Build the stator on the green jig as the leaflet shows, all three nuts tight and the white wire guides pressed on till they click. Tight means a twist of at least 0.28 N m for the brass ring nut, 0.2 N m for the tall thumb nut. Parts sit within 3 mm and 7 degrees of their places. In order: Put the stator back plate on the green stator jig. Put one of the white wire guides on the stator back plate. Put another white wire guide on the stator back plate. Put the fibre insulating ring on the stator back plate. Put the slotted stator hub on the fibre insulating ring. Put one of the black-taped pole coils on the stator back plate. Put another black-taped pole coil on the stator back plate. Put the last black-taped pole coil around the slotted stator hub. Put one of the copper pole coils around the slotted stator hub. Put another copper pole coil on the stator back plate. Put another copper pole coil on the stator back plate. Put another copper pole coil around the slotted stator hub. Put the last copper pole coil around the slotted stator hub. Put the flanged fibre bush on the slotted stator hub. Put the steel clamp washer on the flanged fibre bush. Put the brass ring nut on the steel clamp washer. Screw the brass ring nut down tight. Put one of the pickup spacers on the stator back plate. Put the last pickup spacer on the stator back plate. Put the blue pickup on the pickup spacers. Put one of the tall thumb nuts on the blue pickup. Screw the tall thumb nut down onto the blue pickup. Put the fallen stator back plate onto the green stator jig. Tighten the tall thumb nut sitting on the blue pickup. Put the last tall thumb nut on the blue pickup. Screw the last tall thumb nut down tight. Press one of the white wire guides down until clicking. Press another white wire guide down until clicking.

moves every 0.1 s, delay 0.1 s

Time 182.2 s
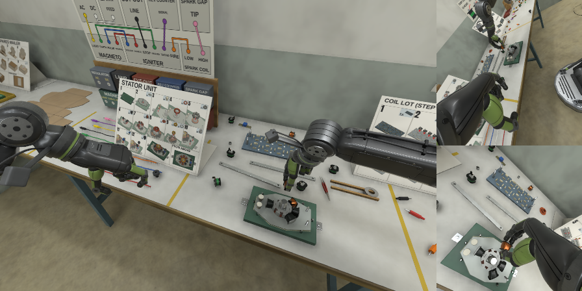C541 R555619342491596475530527592020t515529624i524563625m506563625r490543556l478542551e613553283 L446592320500600500403500474038t515489614i515417615m506457574r490460566l479461560e378579268 E506541

R501510499
hold
hold
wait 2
R502499499
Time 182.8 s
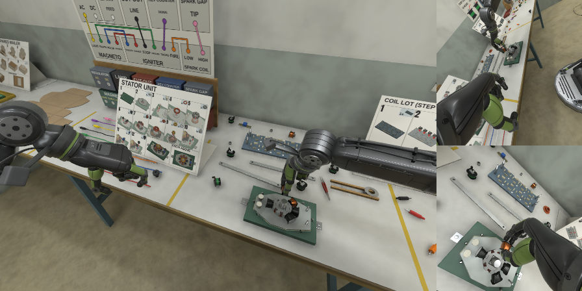C541 R555624342490596475530527592020t515529624i524563625m506563625r490543556l478542551e612556284 L446592320500600500403500474038t515489614i515417615m506457574r490460566l479461560e378579268 E506541

hold
hold
hold
R501499497502502500500
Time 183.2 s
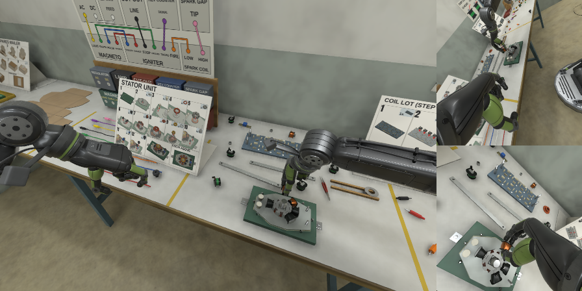C541 R555624342490596475530527592020t515529624i524563625m506563625r490543556l478542551e613556284 L446592320500600500403500474038t515489614i515417615m506457574r490460566l479461560e378579268 E506541

R501500496503503500500
R501503497
R501505499501500499500
R501508499
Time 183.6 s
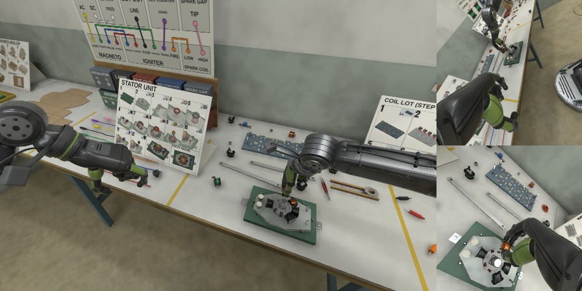C541 R556625342490597478533524591020t515529624i524563625m506563625r490543556l478542551e613557283 L446592320500600500403500474038t515489614i515417615m506457574r490460566l479461560e378579268 E506541

R500510498
R500507498
R499503498
R499501498
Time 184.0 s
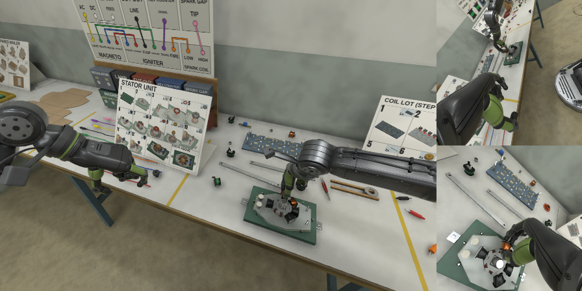C541 R556629341491597478533523592020t515529624i524563625m506563625r490543556l478542551e613559283 L446592320500600500403500474038t515489614i515417615m506457574r490460566l479461560e378579268 E506541

R500501498
R501503499
R501505499
R501505498
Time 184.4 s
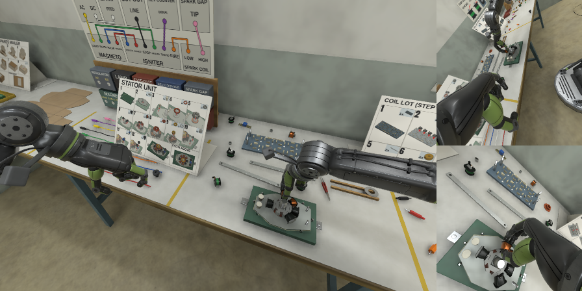C541 R556629341491597479532523592019t515529624i524563625m506563625r490543556l478542551e613559283 L446592320500600500403500474038t515489614i515417615m506457574r490460566l479461560e378579269 E506541

R501505498
hold
hold
R502500497
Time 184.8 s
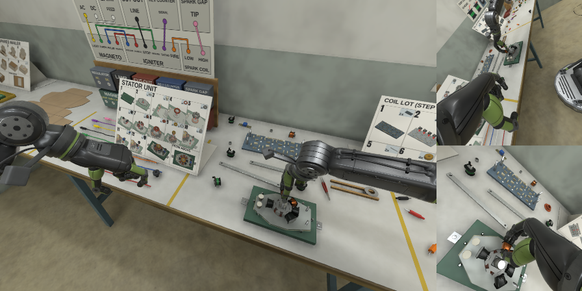C541 R555629342490597479532523592019t516528624i524563625m506563624r490543556l478542551e613559284 L446592320500600500403500474038t515489614i515417615m506457574r490460566l479461560e378579269 E506541

R502496497
R501496498
hold
hold
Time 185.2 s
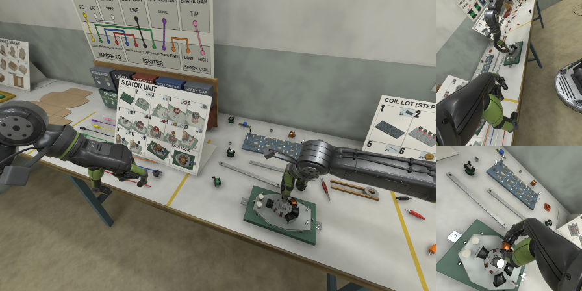C541 R555629341491597478532524592019t515529624i524563625m506563625r490543556l478542551e613559283 L446592320500600500403500474038t515489614i515417615m506457574r490460566l479461560e378579268 E506541

hold
R500498499503501503500
R499498498505501506500
R500499498504500505500
hold
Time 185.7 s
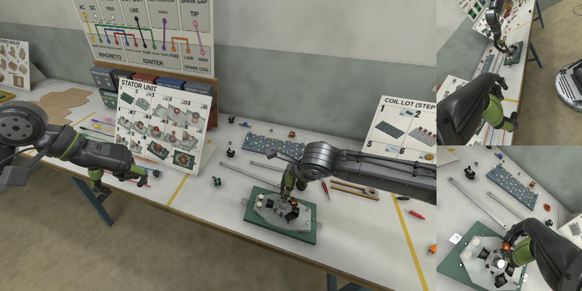C541 R555628341486597482532521592019t515529624i524563625m506563625r490543556l478542551e615559281 L446592320500600500403500474038t515489614i515417615m506457574r490460566l479461560e378579268 E506541

R501501499
R500502499
R500504499
R500504499
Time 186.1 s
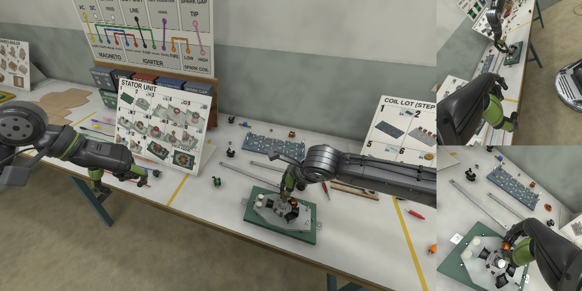C541 R555629341485597484532521593019t515529624i524563625m506563625r490543556l478542551e615560280 L446592320500600500403500474038t515489614i515417615m506457574r490460566l479461560e378579268 E506541

R501503499
hold
hold
hold
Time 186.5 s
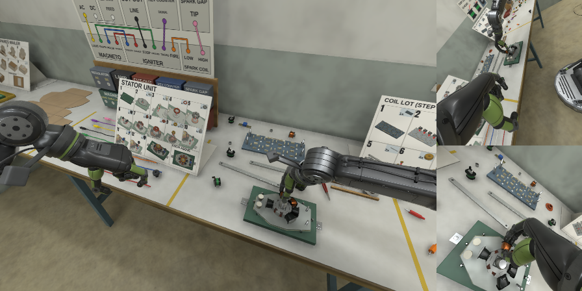C541 R555631341485597483532521593019t515529624i524563625m506563625r490543556l478542551e615561280 L446592320500600500403500474038t515489614i515417615m506457574r490460566l479461560e378579268 E506541

R500501499e498498502
R500503499
R500502499
Rt500508499i499496499m500496499
R500500499t500502500i500499500m500499500
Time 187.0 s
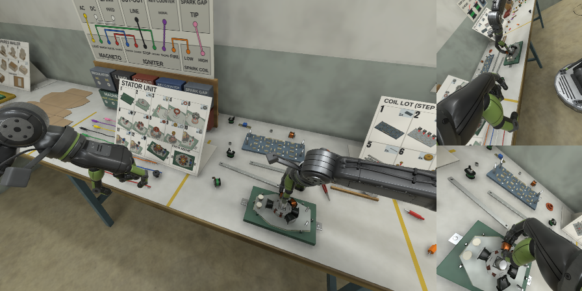C541 R555632341485597483532521592019t515529624i524563625m506563625r490543556l478542551e615561280 L446593320500600500403500474038t515489614i515417615m506457574r490460566l479461560e378579268 E506541

R501500500t500499500i500501500m500501500
Rt500497500i500503500m500503500
R500499500t500497500i500503500
hold
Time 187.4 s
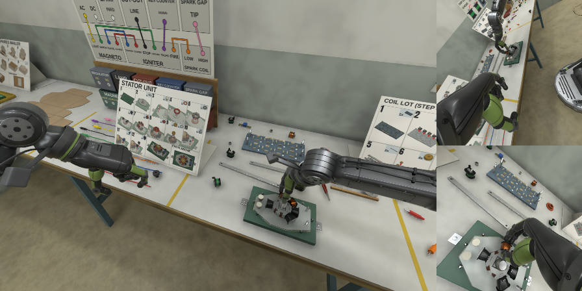C541 R555632341485597483532521592022t515528624i524564625m506565625r490543556l478542551e615561281 L446593320500600500403500474038t515489614i515417615m506457574r490460566l479461560e378579268 E506541

Rt500497500
hold
Rt500497500
R500498499t501496500
R500494499
R501486499
